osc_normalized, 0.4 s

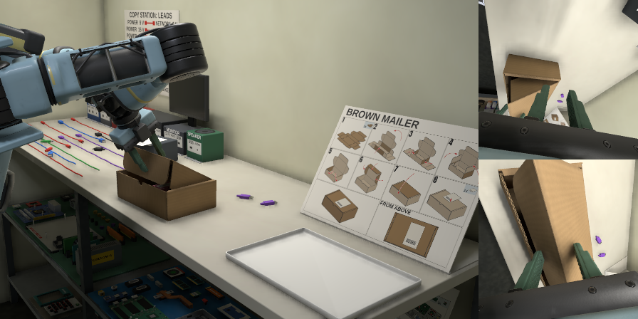R 459 -32 130, 49 2 -87, 87 5 49, 51. L 517 192 176, 30 -46 -83, 95 20 23, 30. Base. Camera -192 -1213 495, 60 76 -26, 79 -62 1

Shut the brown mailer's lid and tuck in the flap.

[-0.036, 0.002, -0.081, 0.019, -0.152, 0.003, 0.10, 0.000, 0.000, 0.000, 0.000, 0.000, 0.000, 0.46, 0.000, 0.000, 0.000]
